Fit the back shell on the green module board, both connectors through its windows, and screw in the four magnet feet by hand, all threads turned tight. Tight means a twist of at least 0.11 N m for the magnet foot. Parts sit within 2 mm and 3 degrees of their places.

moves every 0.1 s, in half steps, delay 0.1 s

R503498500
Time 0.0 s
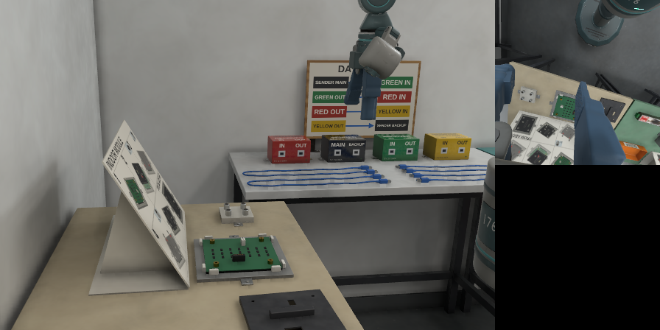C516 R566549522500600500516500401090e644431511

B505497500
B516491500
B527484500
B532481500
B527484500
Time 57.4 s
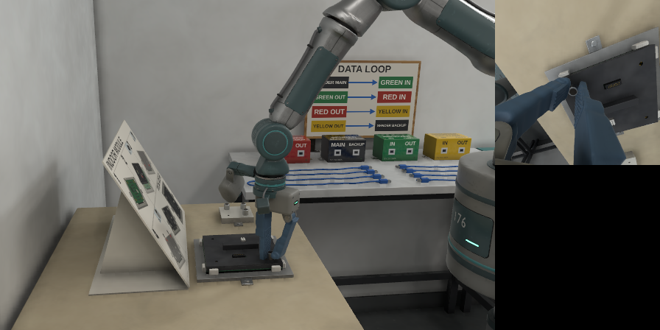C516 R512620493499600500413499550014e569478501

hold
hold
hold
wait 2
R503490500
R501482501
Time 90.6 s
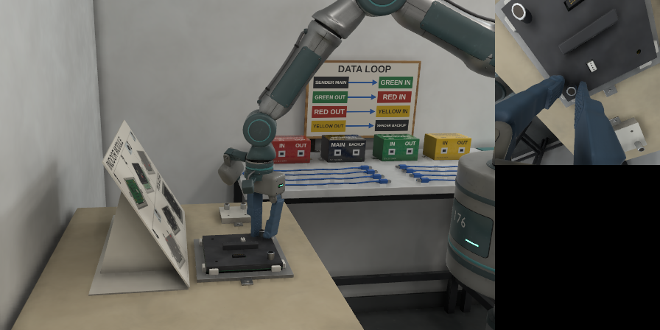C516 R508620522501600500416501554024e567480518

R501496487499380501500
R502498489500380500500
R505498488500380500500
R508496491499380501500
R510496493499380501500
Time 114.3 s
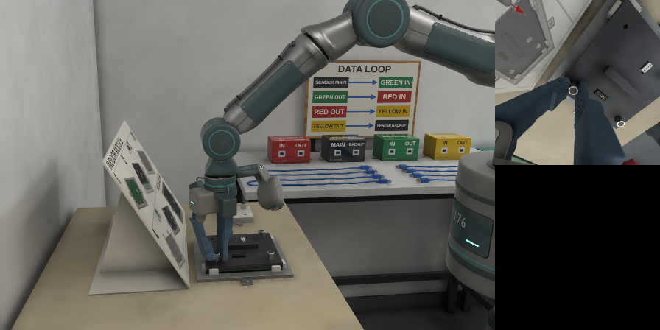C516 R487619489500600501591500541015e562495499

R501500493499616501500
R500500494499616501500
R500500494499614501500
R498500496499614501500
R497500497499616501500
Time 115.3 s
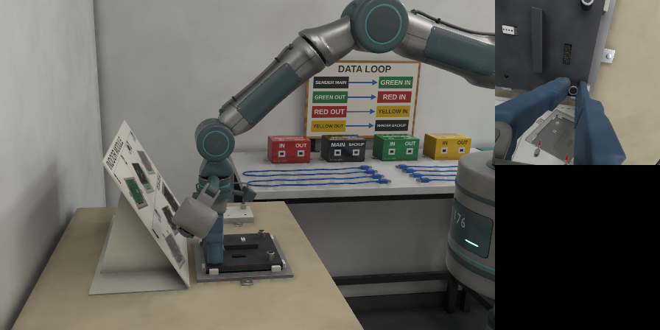C516 R484619486500600500489500401014e561497498

R503500500501526501500
hold
hold
R504498498499500499510
R504498498500492500509
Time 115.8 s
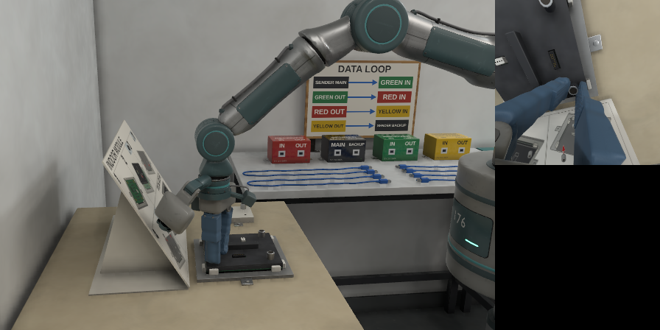C516 R484619487499600500460500408015e561497498

R508498494500454500500
R511496494500410500500
R511496497500388500500
R511498500500384500500
R511498502500382500500
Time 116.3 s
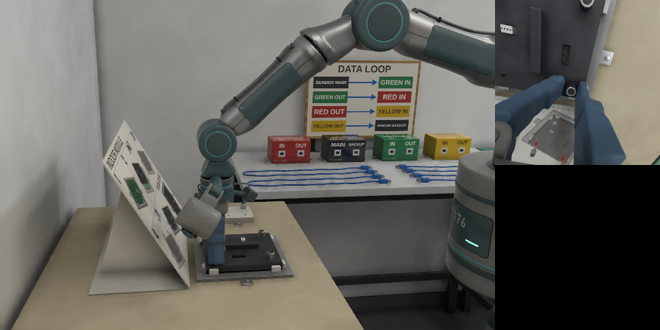C516 R485619486500600500513500401024e561496498

R512498505500382500500
R510498510500384500500
R509498511500384500500
R505498510500384500500
R502498510500384500500
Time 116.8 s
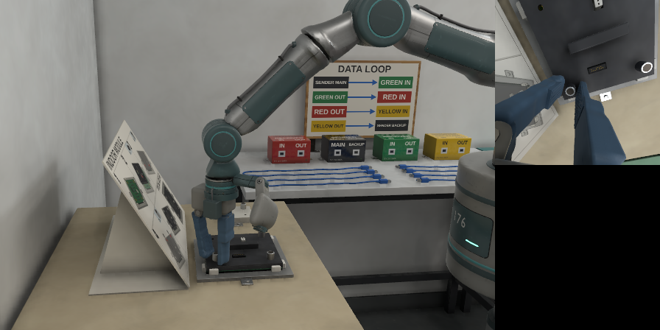C516 R488620487500600500593500464024e562494498

R500498511501384501500
R499498513501384501500
R496498510500384500500
R496498507500384500500
R493500504501384501500
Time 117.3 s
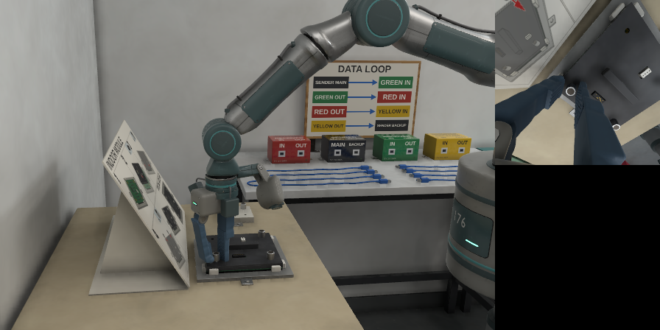C516 R487620490500600500577500564024e561495500

R494502500501390501488
R497502497500430500500
R500500497500474500500
hold
hold
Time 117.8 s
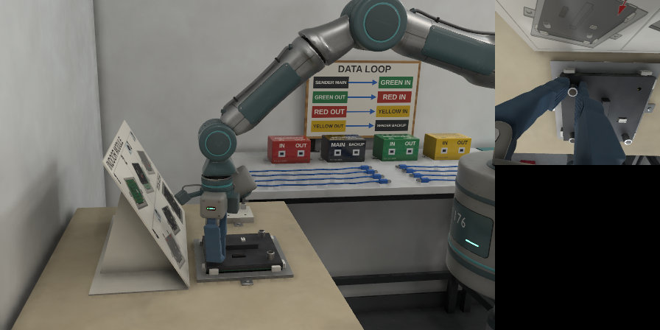C516 R485620490500600500513500599015e561497500

hold
R504498498500548500496
R507498498500596500500
R507498496499616501500
R507498496499618501500
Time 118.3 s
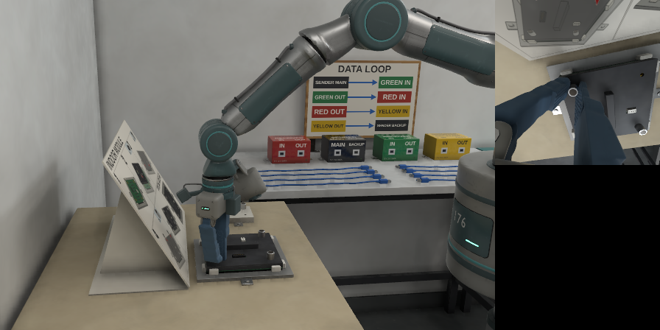C516 R486620490500600501545499589015e561496499

R505498494499618499500
R504498493499616499500
R504498493499616501500
R501498493499616501500
R501498493499618501500
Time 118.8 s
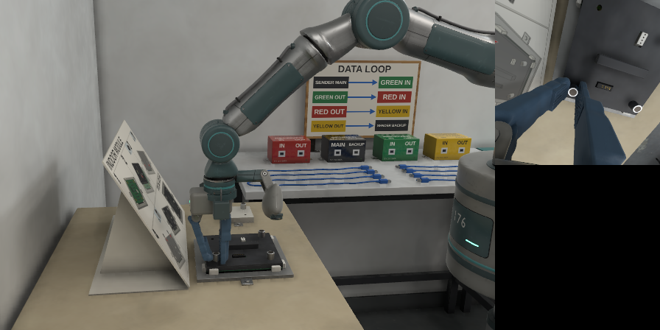C516 R487620488500600501600500504015e561496499

R500498494499618501500
R498498496499616501500
R498498496499616501500
R497498497500616500500
R496496499500616500500
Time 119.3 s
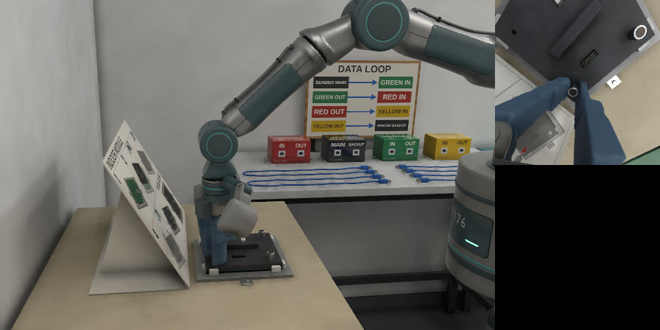C516 R486620487500600500551500414015e561496498

R497498500500618500500
R497498500501610501510
R499498501501570501509
hold
hold
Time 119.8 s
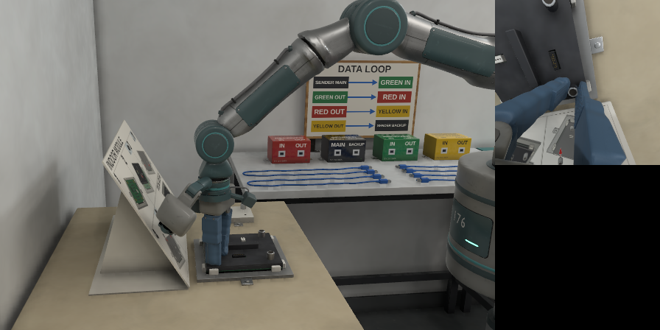C516 R484620487500600500461500408015e560498498

R504496498500490500500
R507496496500452500500
R508496494500410500500
R510498495500388500500
R511498500500382500500
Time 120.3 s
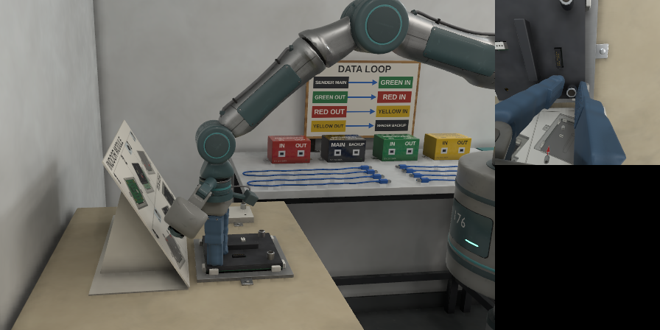C516 R485620486500600500491500400024e561497497

R512496505499382501500
R510496507500384500500
R509498508500384500500
R509498508500384500500
R506498511500384500500
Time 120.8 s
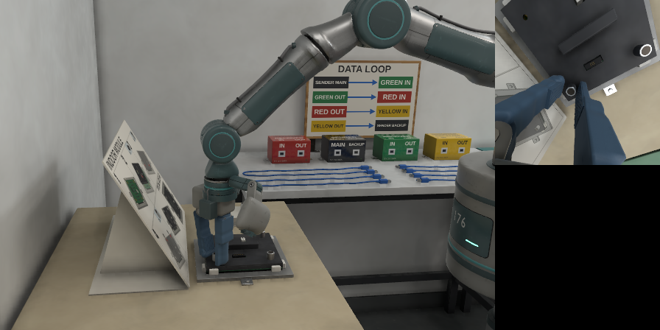C516 R487620487500600500583500445024e562495498

R503498511500384500500
R500496511500384500500
R498496511501384501500
R496498510501382501500
R496498507501382501500
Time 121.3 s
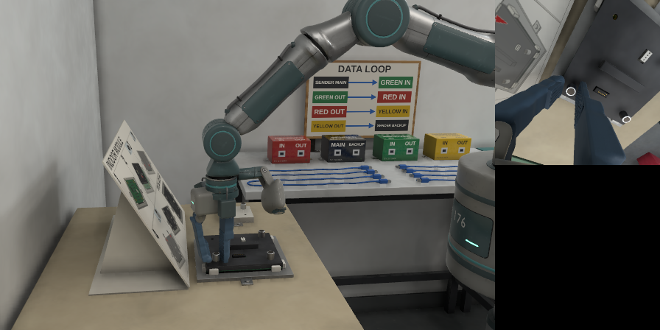C516 R487620489500600500589500546024e561495500

R493498504500384500500
R492498500500392500488
R496498499500430500500
R501498499501474501500
hold
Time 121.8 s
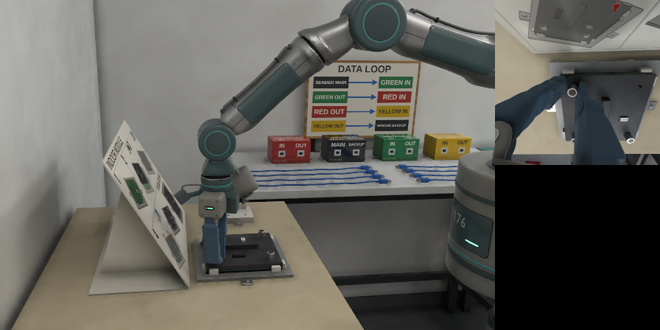C516 R485620490501600500515500599015e561497500

hold
R503498500500500500496
hold
hold
hold
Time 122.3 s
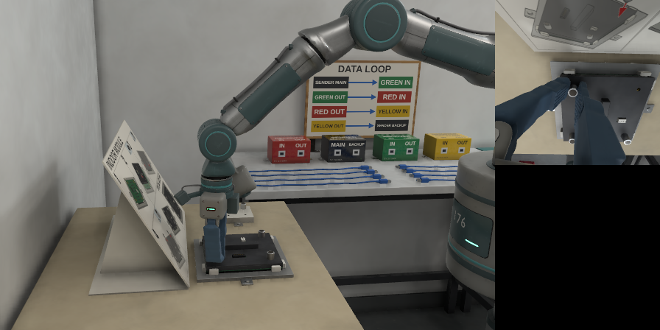C516 R485620490500600501513499599015e561497500

R507498498499548501500
R508498497499596501500
R510498495499616499500
R508498494499616499500
R507498493499616499500
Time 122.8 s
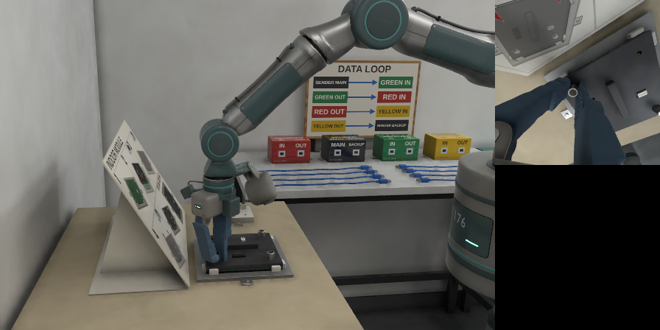C516 R486620490500600501571499570015e561496499

R507498493497616500500
R504498493499616501500
R503498491499616501500
R500498492499618501500
R500498492499618501500
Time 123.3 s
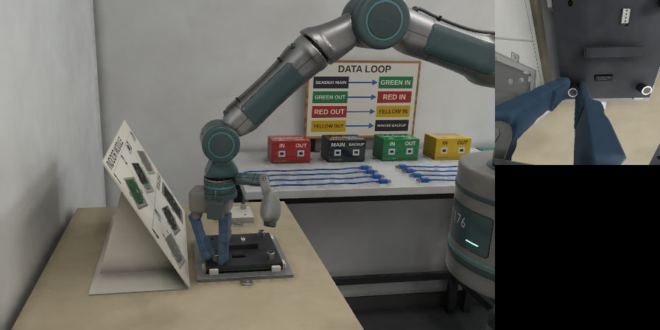C516 R487620488500600501596500472015e561496498

R498498493499616501500
R497498494499616501500
R496498496499616501500
R494498497500616500500
R496498499500616500500
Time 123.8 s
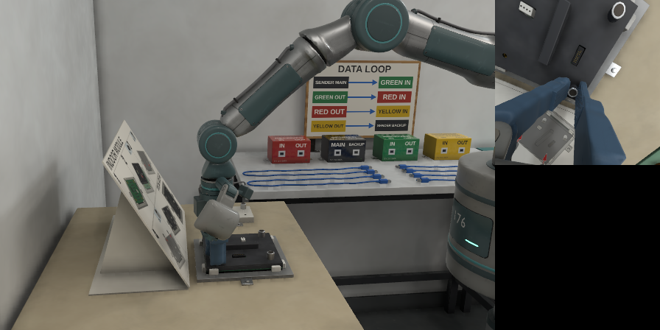C516 R485620486501600500521500402015e561497498

R496498502501610501510
R499498501501570501509
R500498500501526501500
hold
R503498500500492500500
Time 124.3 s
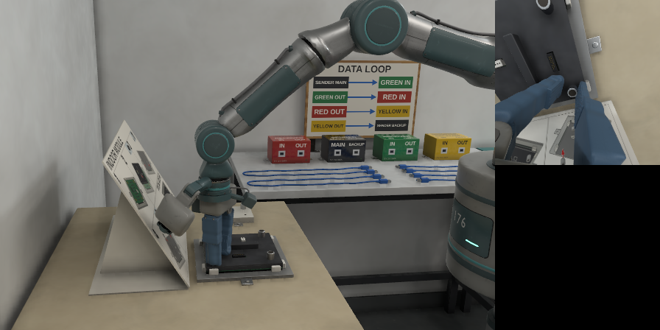C516 R484620486500600500459500409024e561498498

R506496497500452500500
R508498494500408500500
R511498494499386501500
R513496498500384500500
R511498502500384500500
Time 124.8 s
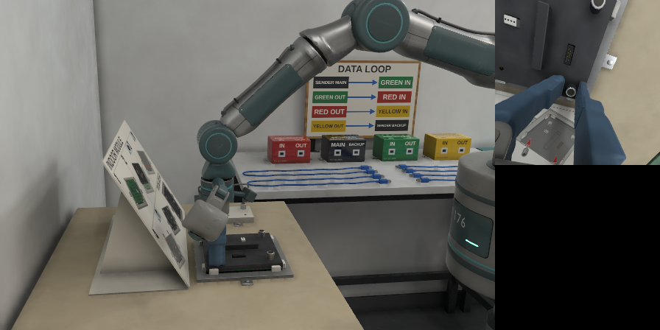C516 R486620486500600500523500403024e561497497

R510498507500382500500
R509498511500382500500
R509496511500384500500
R506496511500384500500
R502496510500384500500
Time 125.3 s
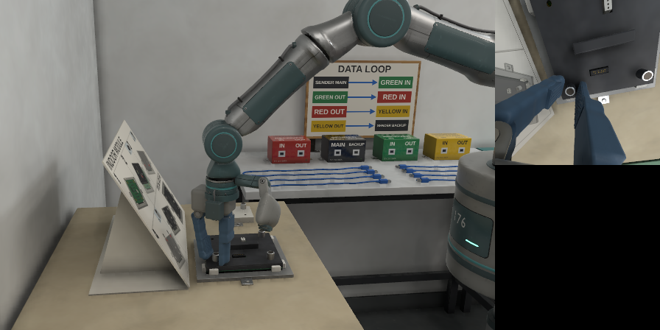C516 R488620487500600500597500474024e562495498

R500498511500384500500
R498498511500384500500
R496496510501384501500
R495498509501384501500
R494498503501382501500
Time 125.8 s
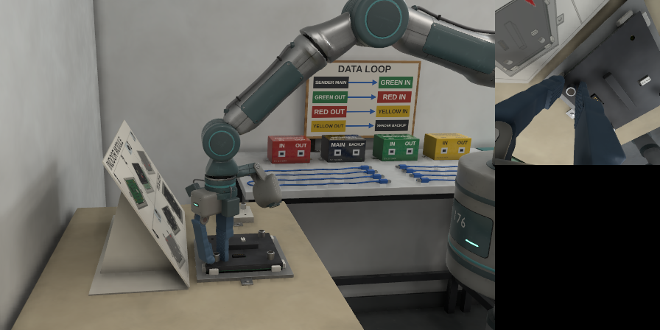C516 R487620490500600500569500572024e561495500

R493498499500390500488
R496498499500430500500
R500498500
hold
hold
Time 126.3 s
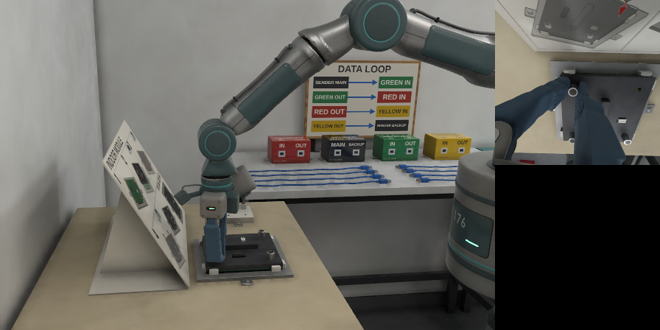C516 R485620490500600500513500599015e561497500

R503498500500500500496
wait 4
R503498503
hold
hold
R506498500500548500500
R508498497500596500500
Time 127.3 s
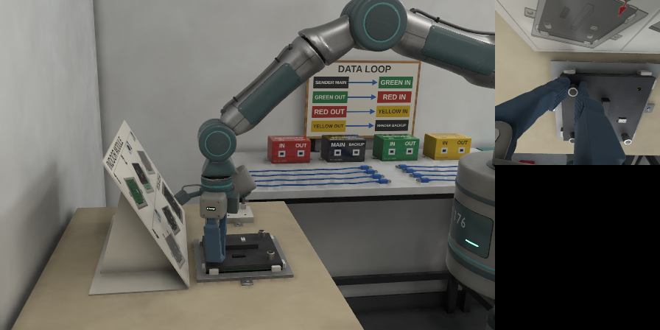C516 R485620490500600500513500599015e561497500

R510498495500616500500
R510498495500616500500
R507498496500616500500
R505498494497616500500
R505498494497616500500
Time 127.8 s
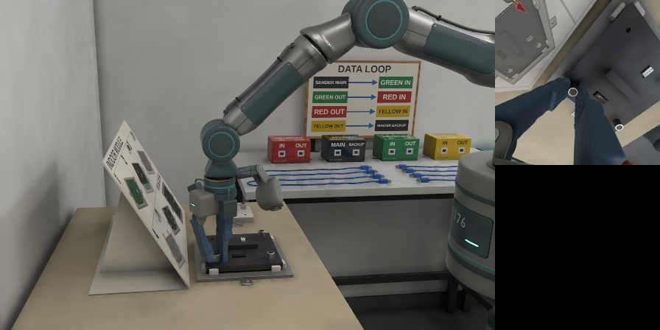C516 R487620489500600501590500544015e561495499

R503498494499616501500
R503498494500616500500
R500498494500618500500
R500498494499618501500
R498498496499616501500
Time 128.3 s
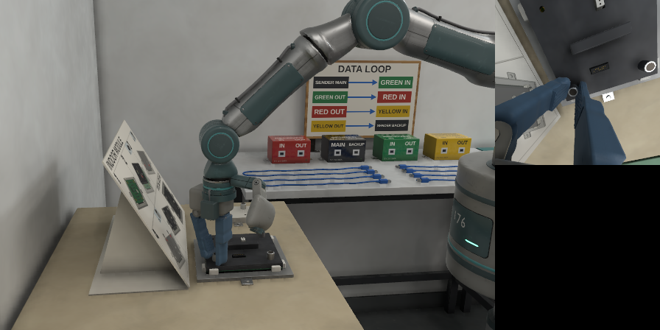C516 R486620487501600501582500443015e561496498

R497498497499616501500
R497498500500616500500
R497498500500618500500
R499498501500610500510
R500498503501570501509
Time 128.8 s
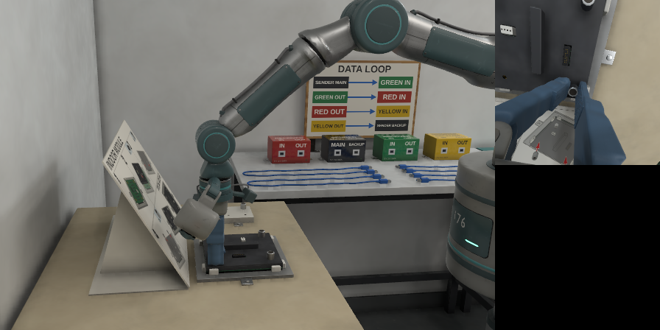C516 R485620486501600500489500401015e561498498

hold
hold
R504498501500490500500
R506498497500452500500
R508498494500408500500
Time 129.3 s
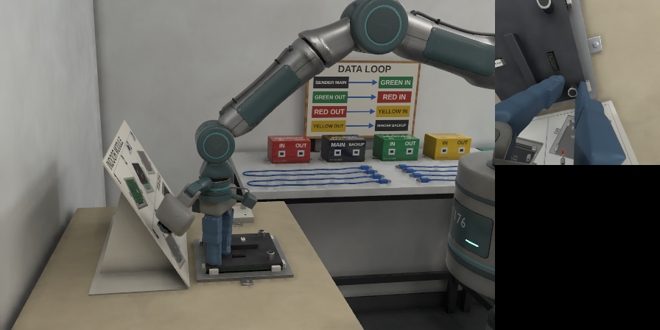C516 R484620486500600500461500408024e561498498

R513498495500386500500
R511498500500382500500
R510498504500382500500
R510498507500382500500
R510498510500384500500
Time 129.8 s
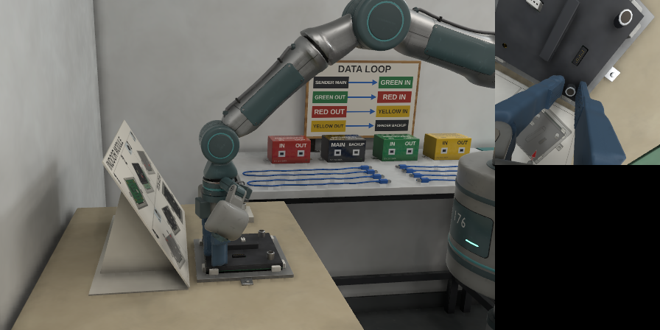C516 R486620486500600500553500415024e561496497

R509498511500384500500
R505498513500384500500
R502498513500384500500
R499498513500384500500
R498498511501382501500
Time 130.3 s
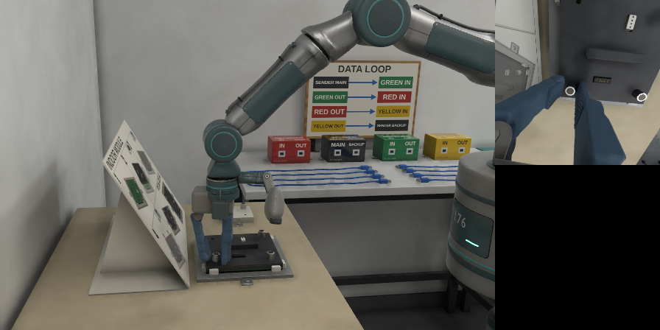C516 R488620488500600499600500505024e562494499

R496498510501382501500
R495498509501384501500
R492498503500384500500
R492498500500392500488
R496498499500430500500
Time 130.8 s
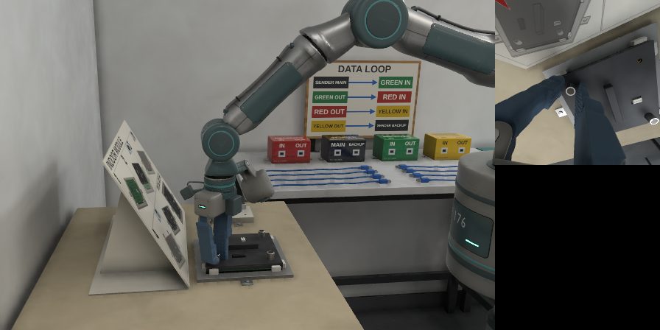C516 R486620491500600500543500590024e561496500

hold
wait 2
R504498501500500500496
hold
hold
R506498500500548500500
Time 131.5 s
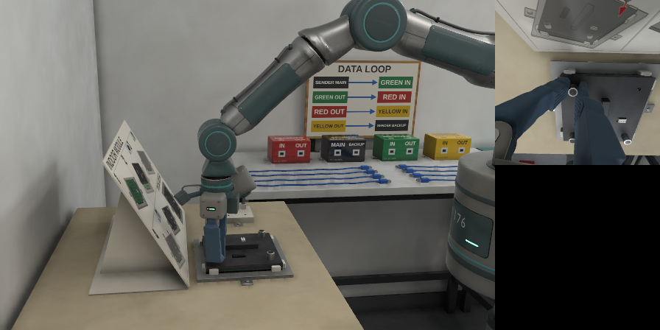C516 R485620490500600500513500599015e561497500

R510498498500596500500
R510498495499618501500
R510498495499616499500
R508498494499616499500
R505498494499616499500
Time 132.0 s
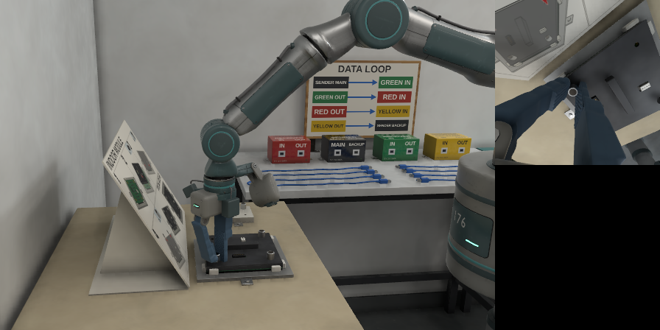C516 R486620489500600501578500562015e561496499

R504498493499616501500
R504498493499616501500
R501498493499618501500
R500498494500618500500
R498498496499616501500
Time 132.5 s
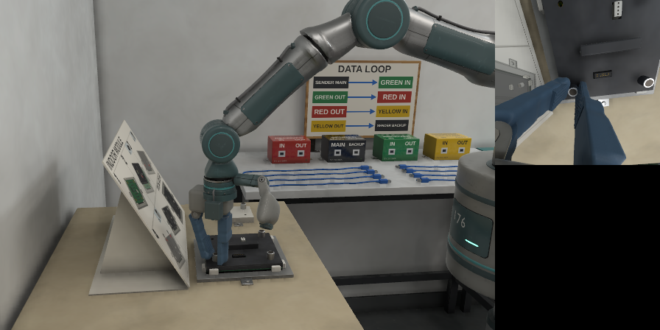C516 R487620488500600501592500462015e561496498

R498498496499616501500
R497498497499616501500
R496498499500616500500
R497498500500618500500
R496498502501610501510
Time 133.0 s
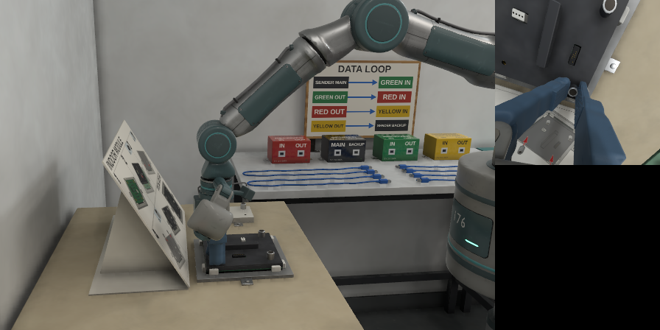C516 R485620486501600500511500401015e561497498

R499498501501570501509
hold
hold
R504498501500492500500
R506498497500452500500
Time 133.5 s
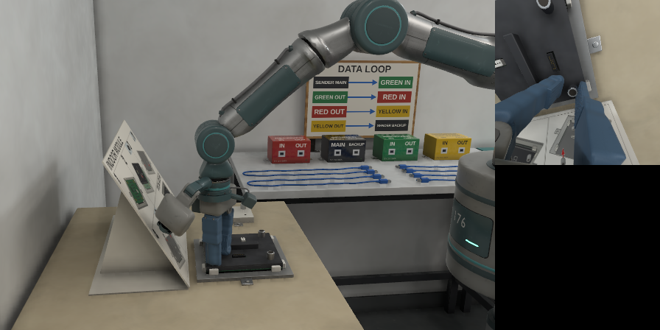C516 R484620486500600500459500409025e561498498

R510498495500408500500
R513498495500386500500
R513498498500382500500
R511498502500384500500
R512498505500384500500
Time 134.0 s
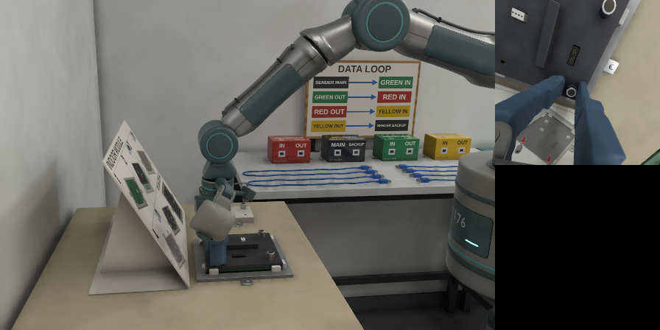C516 R486620486500600500534500406024e561496497

R509498508500384500500
R507498510500382500500
R505498513500384500500
R502498513500384500500
R499498513501384499500
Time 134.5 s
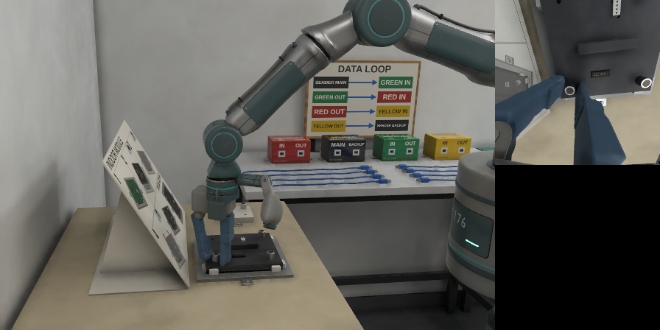C516 R488620488500600500599500484024e562494498

R498498511500384500500
R496498510500384500500
R495498509501382501500
R492498503501382501500
R493498499500392500488
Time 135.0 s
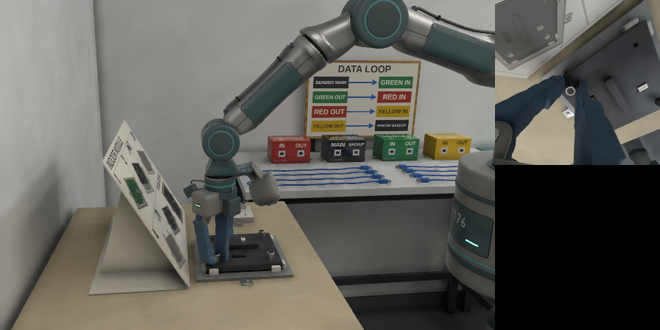C516 R487620490500600500561500579024e561495500

R496498499500432500500
R500498500499474501500
hold
hold
R504498501500500500496
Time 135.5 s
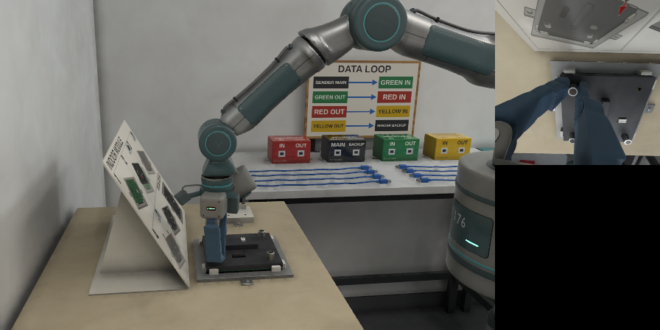C516 R485620490500600500513500599015e561497500

hold
hold
R506498500500548500500
R508498497500596500500
R508498497500618500500
R507498496499616499500
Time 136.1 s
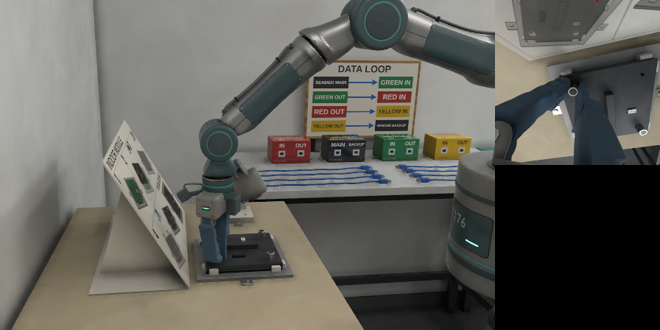C516 R486620490500600500545500589015e561496500

R507498496497616500500
R505498494499616501500
R505498494500618500500
R503498494500618500500
R503498494499616501500
